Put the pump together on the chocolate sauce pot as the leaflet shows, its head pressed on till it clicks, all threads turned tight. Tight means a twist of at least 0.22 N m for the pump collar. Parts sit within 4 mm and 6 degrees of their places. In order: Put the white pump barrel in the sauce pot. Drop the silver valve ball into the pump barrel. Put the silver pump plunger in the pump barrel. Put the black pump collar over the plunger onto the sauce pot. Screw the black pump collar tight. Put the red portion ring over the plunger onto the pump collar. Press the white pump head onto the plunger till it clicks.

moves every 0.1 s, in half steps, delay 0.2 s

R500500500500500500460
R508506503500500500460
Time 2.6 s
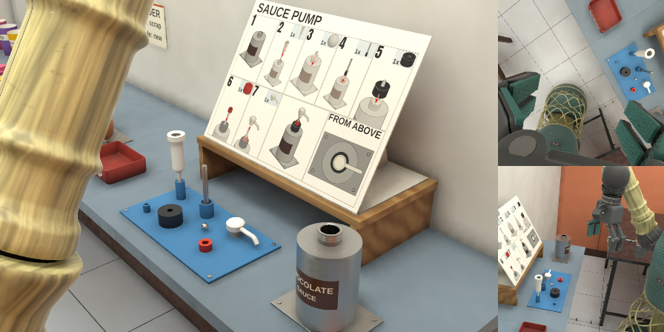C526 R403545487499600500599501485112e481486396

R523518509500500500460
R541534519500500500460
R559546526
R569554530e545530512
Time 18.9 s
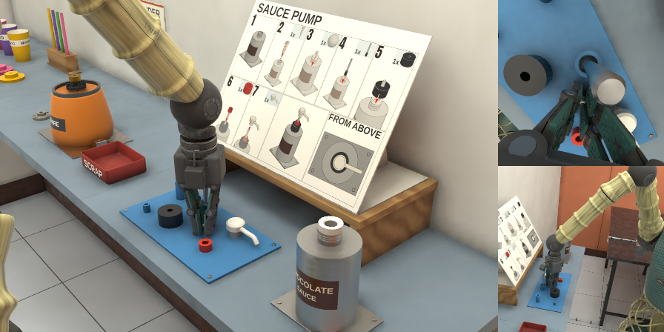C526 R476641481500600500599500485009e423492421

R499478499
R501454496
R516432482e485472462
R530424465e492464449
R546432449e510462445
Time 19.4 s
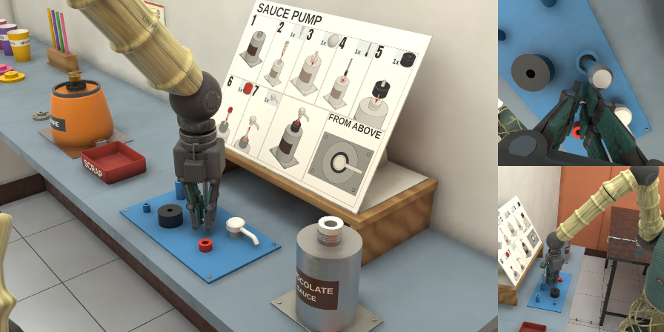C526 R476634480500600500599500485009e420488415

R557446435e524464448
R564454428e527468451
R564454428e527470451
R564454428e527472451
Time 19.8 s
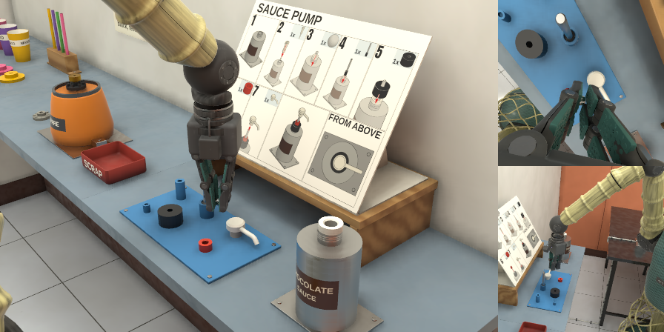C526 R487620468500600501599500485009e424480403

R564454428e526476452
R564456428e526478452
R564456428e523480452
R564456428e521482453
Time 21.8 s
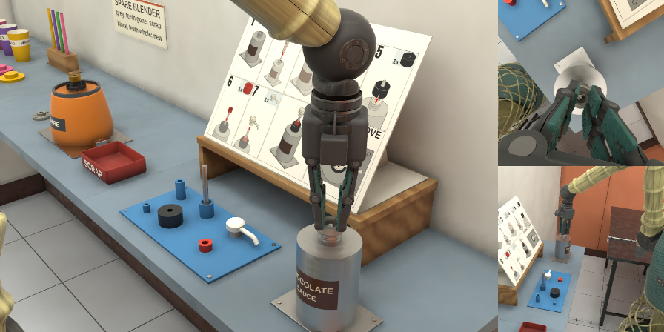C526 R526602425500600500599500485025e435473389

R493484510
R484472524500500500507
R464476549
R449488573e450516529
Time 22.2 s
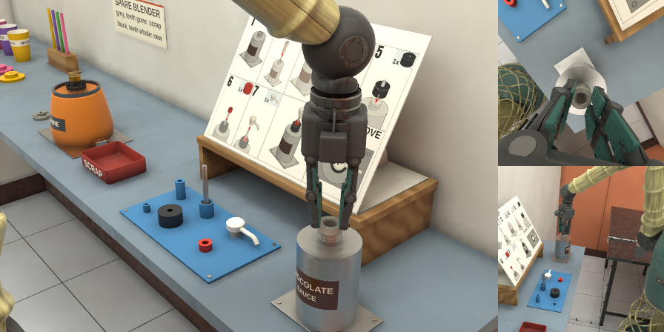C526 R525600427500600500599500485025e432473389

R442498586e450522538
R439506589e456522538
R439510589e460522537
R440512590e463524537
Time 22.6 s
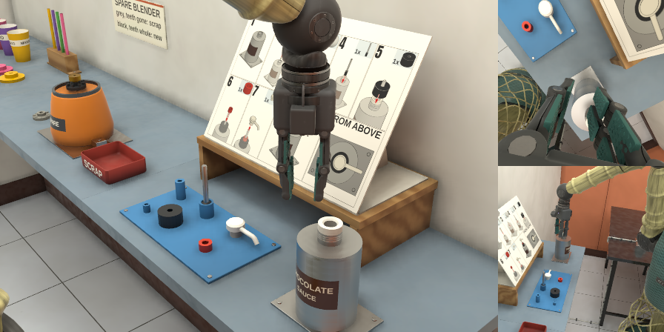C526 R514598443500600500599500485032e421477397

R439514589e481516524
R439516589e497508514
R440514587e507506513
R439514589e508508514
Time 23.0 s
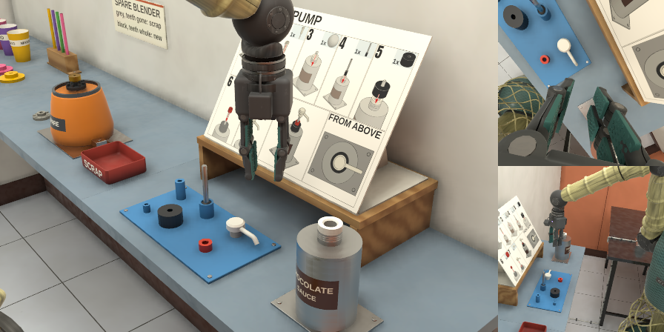C526 R500601463500600499599500485032e415481403

R437514590e514508517
R440514587e513510521
R444514583e507516527
R449514576e517512523
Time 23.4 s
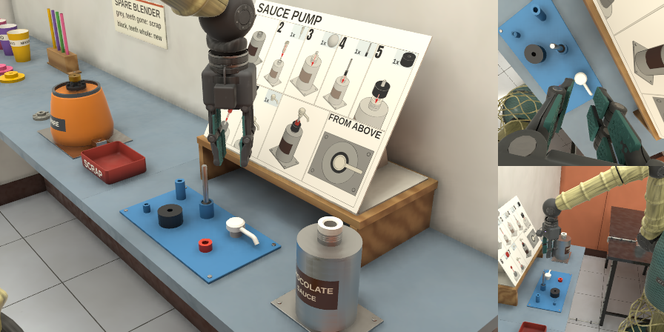C526 R487605483500600499599500485032e416484408

R462508558e518508516
R479504535
R490502516
hold
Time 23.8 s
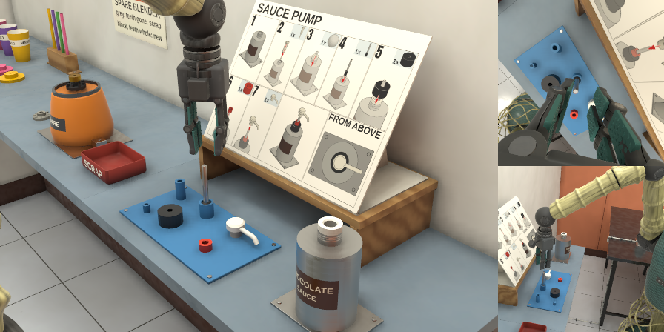C526 R477607497500600499599500485032e418486412

hold
hold
hold
hold
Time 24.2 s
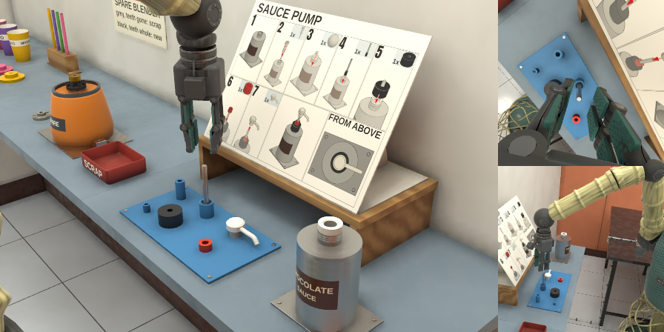C526 R477607498500600500599500485032e418486412

R500518500
R500536500
R500544503
R499540501
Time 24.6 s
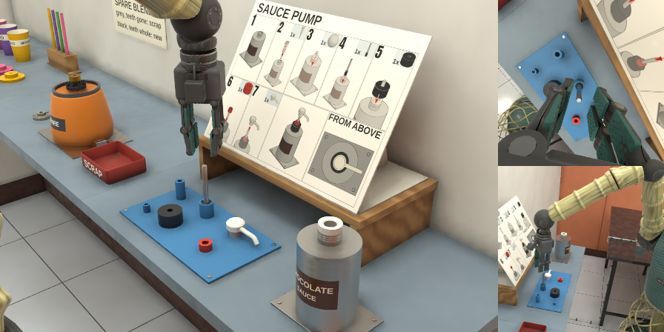C526 R477611498500600500599500485032e419487414

R500534500
R500526500
R500516500
hold
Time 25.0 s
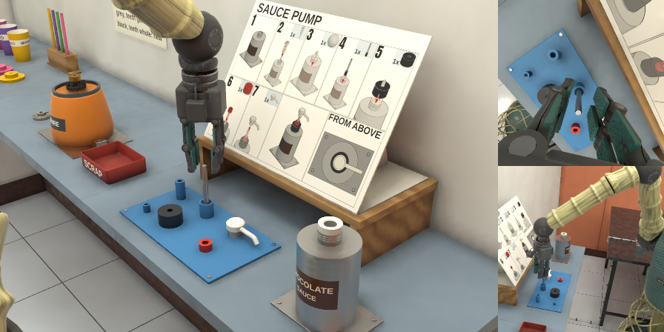C526 R477619498500600500599500485032e421490417

hold
R499498499500500500476
hold
R500500500
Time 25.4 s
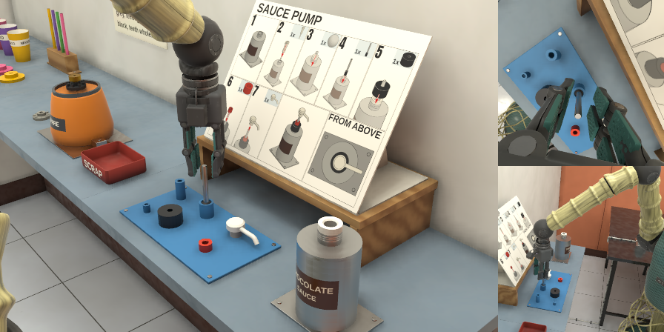C526 R476620498500600500599500485032e421490417

hold
hold
hold
R500480500
R499456499e487488482
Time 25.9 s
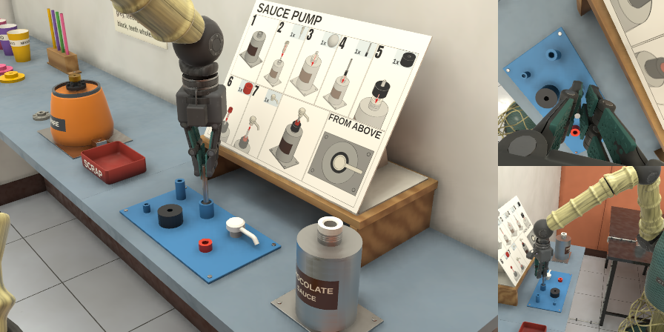C526 R477620498500600500599500485009e421490418

R500430497e482482470
R506414492e485476462
R521420470
R538436445
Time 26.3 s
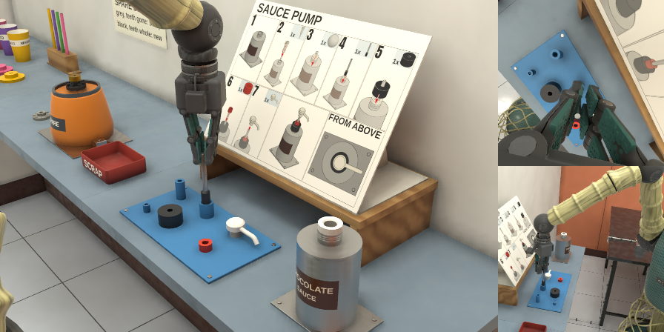C526 R477609498500600500599500485009e418486411

R550454428
R556466423
R556472423e520472452
R557472421e519476453
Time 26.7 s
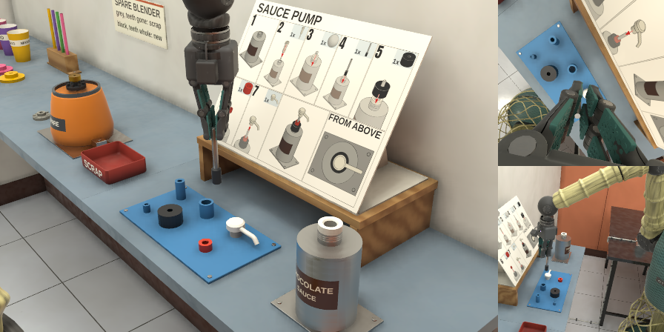C526 R486596486500600501599500485009e422478399

R556470420e521476451
R556470420e523478449
R557470421e521480451
R557470421e523480452
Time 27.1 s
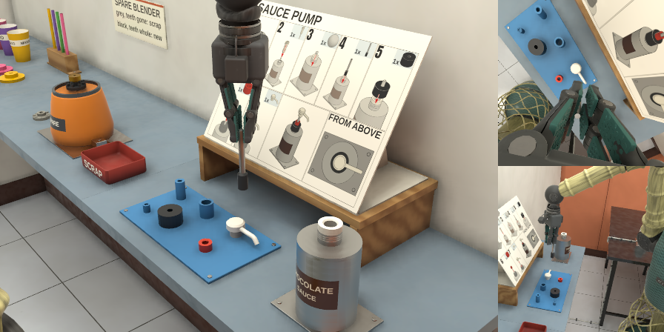C526 R498589468500600501599500485009e427472387

R556470423e520482452
R554472421e504490467
R554472421e487496487
R554470424e476502507
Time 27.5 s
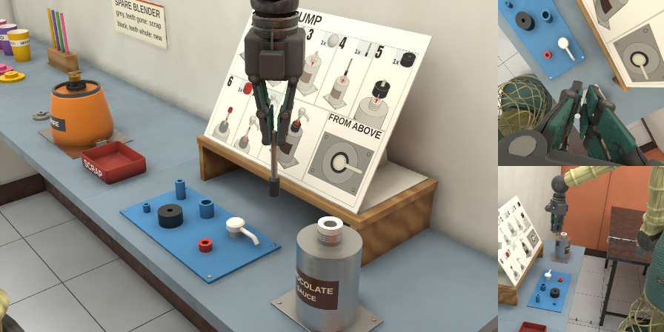C526 R511583451500600501599501485009e431469377

R553474428e472508522
R547482437e486508517
R531494455e497504511
R519506473e499506516
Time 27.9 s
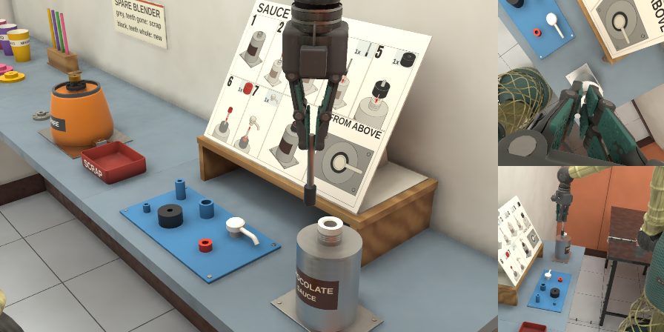C526 R523577434500600501599501485009e427469378

R507508490e497506517
hold
R500498500
hold
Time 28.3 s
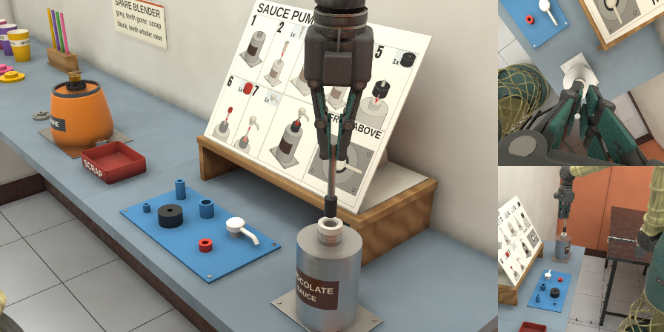C526 R526578429500600500599500485009e427470380

hold
hold
hold
hold
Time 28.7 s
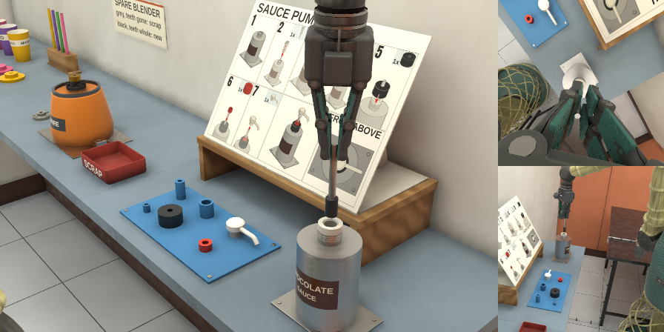C526 R526578429500600500599500485009e427470380

R500500503
hold
hold
hold
R499510499
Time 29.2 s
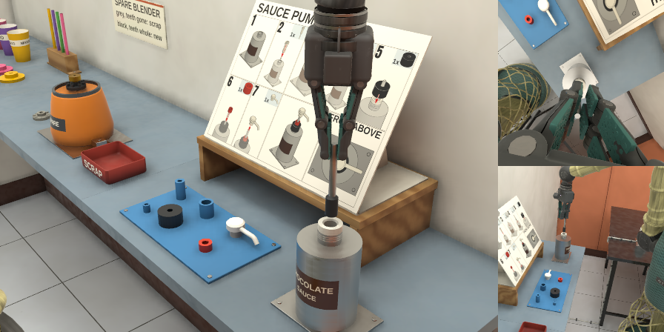C526 R527578429500600500599500485009e427470381

R499520499
R499522499
R499522499
R499528499
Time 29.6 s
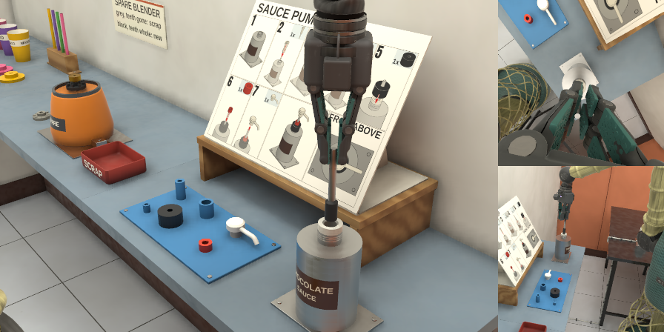C526 R526581429500600500599500485009e428470381

R500538500
R501540501e514506517
R499534501e511506517
R497526500e510504510
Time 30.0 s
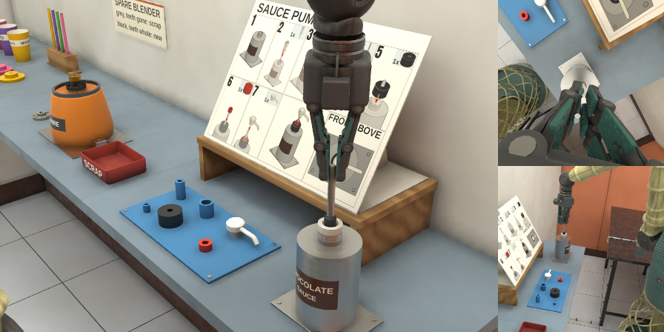C526 R526588429500600500599500485009e431471384

R499520499e508502506
hold
R499502501
hold
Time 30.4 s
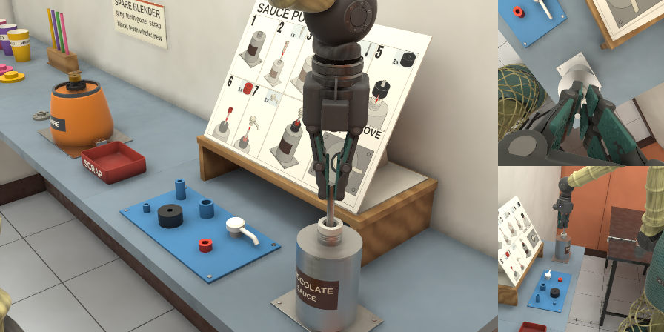C526 R526593429500600500599500485009e433471385

hold
R500500500500500500515
hold
hold
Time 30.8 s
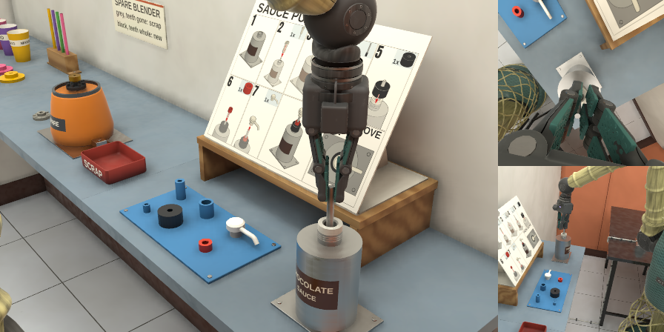C526 R526594429500600500599500485009e433471385

hold
R500496500
R500478500500498500500
R496456501500496500540
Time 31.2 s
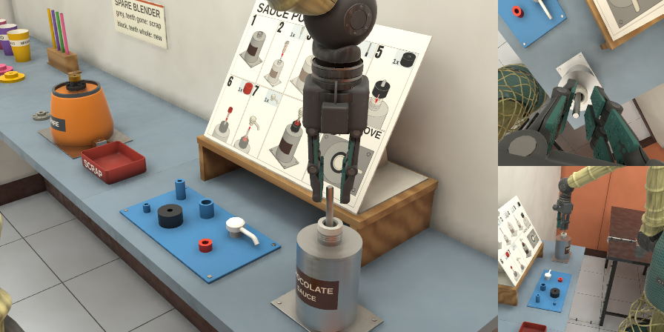C526 R526593429500600500599500485024e433471385

R482442513500494500540
R466444528500494500540e456498490
R449482545500492500524e456506510
R436528558500490500500
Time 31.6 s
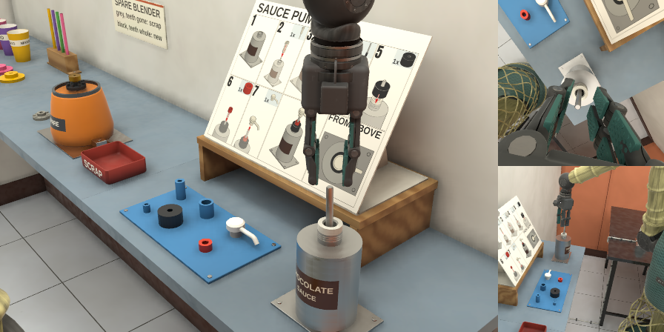C526 R524584431500600500599500488055e426470382

R430552563500492500500
R430552563500492500500
R429550562500492500500e473518535
R429552562501494501500e473520538
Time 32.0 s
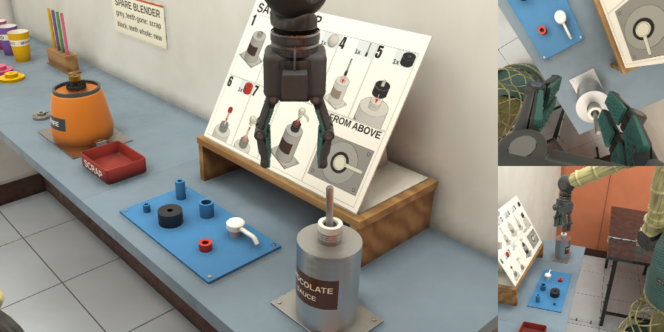C526 R510590444500600500600500495067e419473388

R430554563501494501500e476520535
R430552560501492501500e483518531
R430552560501492501500e506508517
R430552563500492500500e508508520
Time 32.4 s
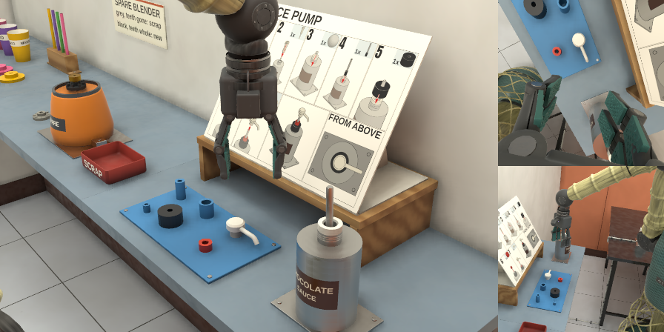C526 R495601458500600499600500500067e413478396

R432552562501492501500e500516528
R430552563501494501500e511512526
R430550563503494500500e515512527
R432550562503492500500e522512528
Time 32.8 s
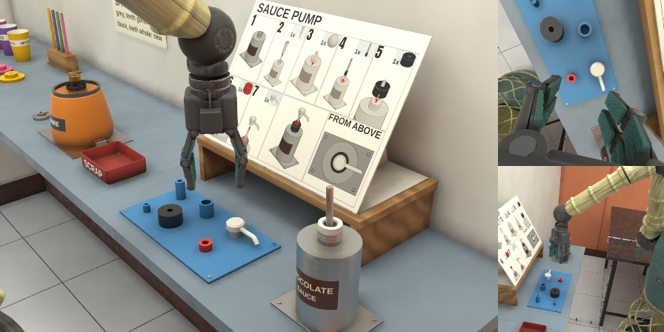C526 R479613471500600499600500506067e414481402

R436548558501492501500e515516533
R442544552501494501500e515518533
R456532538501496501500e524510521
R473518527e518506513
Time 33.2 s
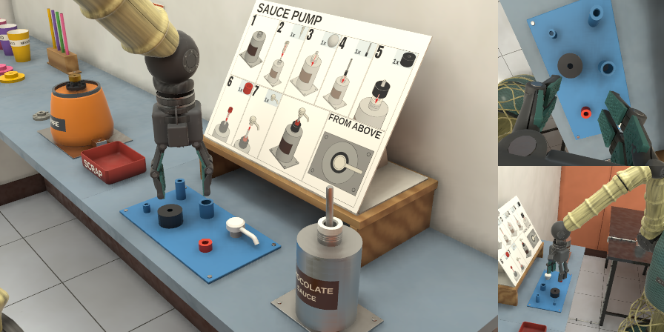C526 R465624484500600499599500511067e416485410

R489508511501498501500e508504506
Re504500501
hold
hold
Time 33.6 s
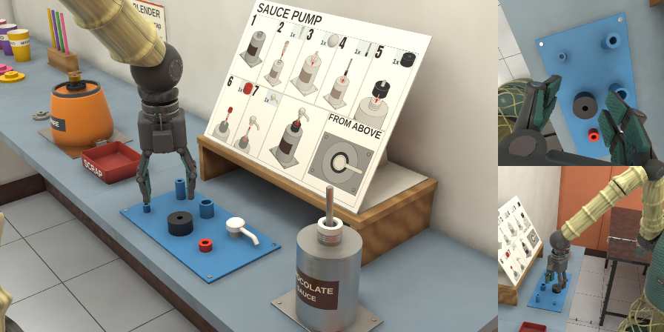C526 R459628489500600500599500513067e418486411

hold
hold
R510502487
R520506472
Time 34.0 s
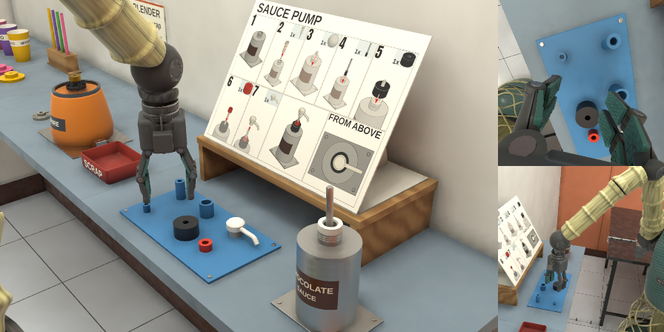C526 R459628489499600500599501513067e418486411

R528508461
R533508456
R527508465
R517504477
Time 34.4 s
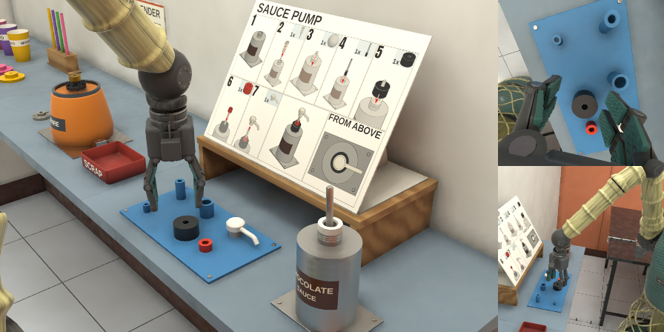C526 R465629481499600500599501513067e424483409

R507502487499500499500
hold
hold
hold
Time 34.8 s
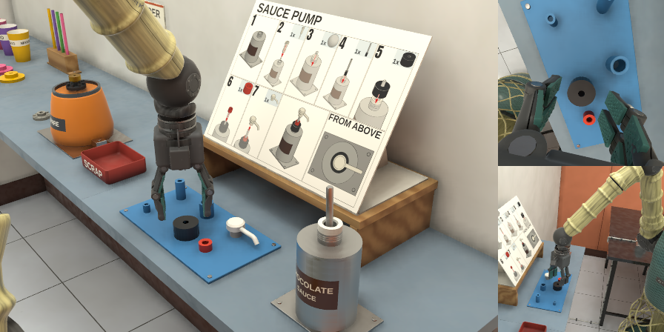C526 R467630478500600500599500513067e425483408

hold
hold
R501516501
R501532501
R500536503
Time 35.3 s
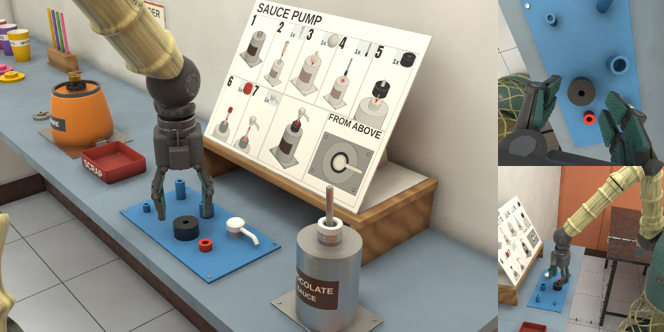C526 R468631478500600500599500513067e426483409

R500530500
R499516499
hold
hold
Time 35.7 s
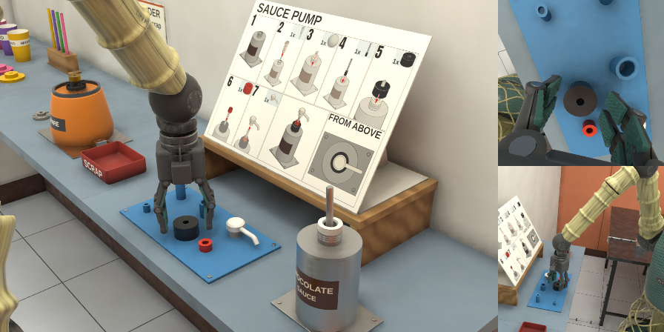C526 R468638478500600500599500513067e428486413

R500500500500500500475
R500500500
hold
hold
hold
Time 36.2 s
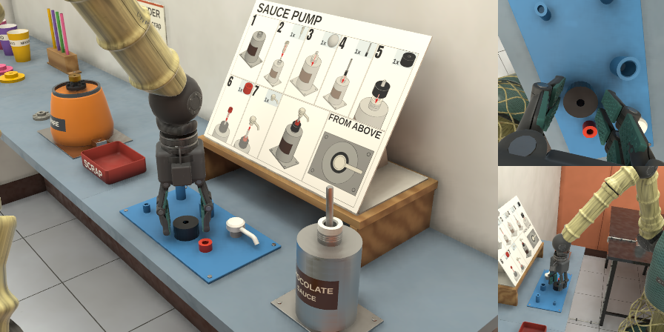C526 R468638478500600500599500513045e428486413

hold
R503478497
R509454492
R526436475
R543430458e503466441
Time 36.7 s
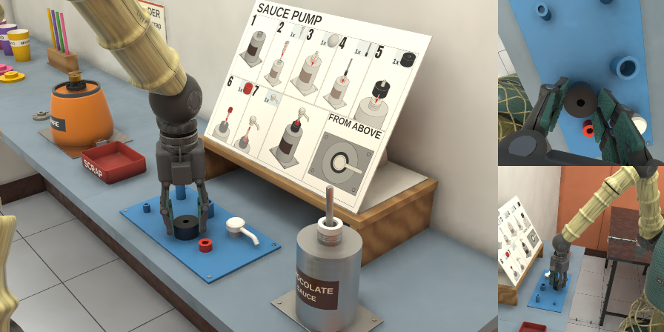C526 R468635478500600500599500513045e427483409

R555430448e510464436
R563432444e514466435
R564434442e517470438
R564438440e517472438
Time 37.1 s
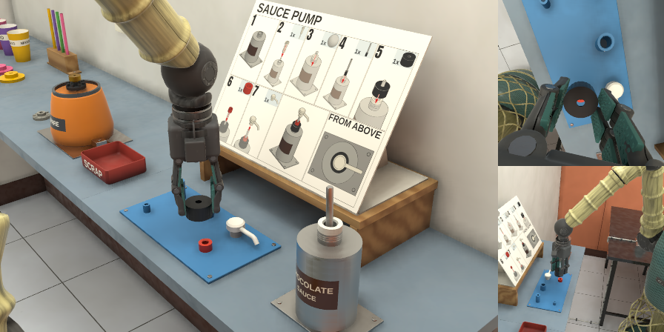C526 R478620469500600500599500513045e430476395

R565440438e516476439
R567440440e516478439
R567438440e516480442
R565438441e514482444
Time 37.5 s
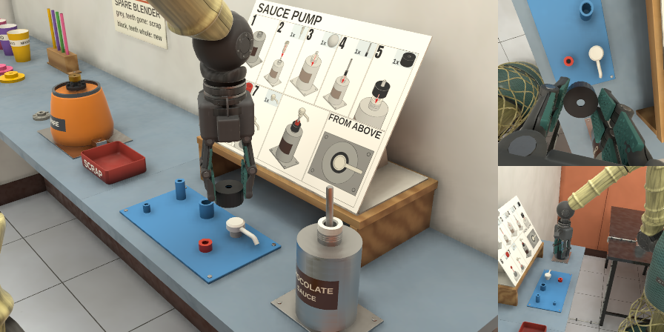C526 R493606455499600500599501513045e435470381

R565440441e497490460
R567442440e468498490
R563442444e449504517
R555448451e446510534
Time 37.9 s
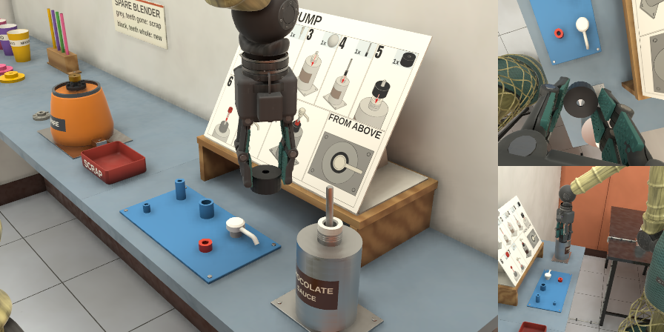C526 R508592442499600501599501513045e434467371

R541462465e457512534
R527476479e479506518
R513488490e493502507
Re497500503
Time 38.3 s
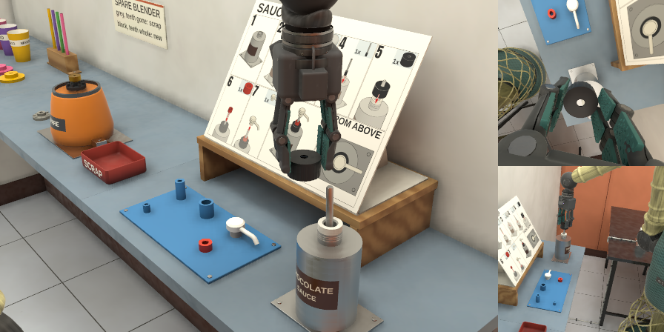C526 R518583432500600500599500513045e427468376

hold
hold
R513506485e501504513
R527514470e504508524
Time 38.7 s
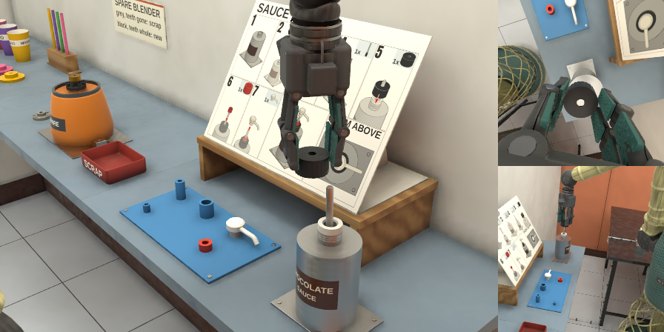C526 R519582432500600500599500513045e426469376

R528526472e511508523
R520534480e510510530
R509530489e500510534
R501524496e494510531
